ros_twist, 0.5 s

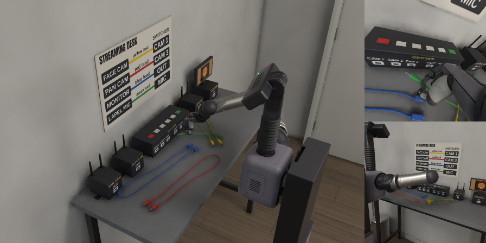R 511 -200 76, 10 45 -89, 83 -53 -17, 0, tips 15 31 91, 16 45 92, 5 38 53, -9 36 47. Base. Camera -260 1089 1164, 43 -71 -56, -85 -52 0

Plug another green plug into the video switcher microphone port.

twist: {linear: {x: 0.002, y: -0.052, z: -0.006}, angular: {x: 0.01, y: 0.05, z: -0.33}}
gripper: {position: 0.000}
thumb: {thumb_x: 0.000, thumb_y: 0.000, thumb_z: 0.000}
index: {index_x: 0.000, index_y: 0.000, index_z: 0.000}
middle: {middle_x: 0.000, middle_y: 0.000, middle_z: 0.000}
ring: {ring_x: 0.000, ring_y: 0.000, ring_z: 0.000}
cmd_vel: {linear: {x: 0.000, y: 0.000}, angular: {z: 0.000}}
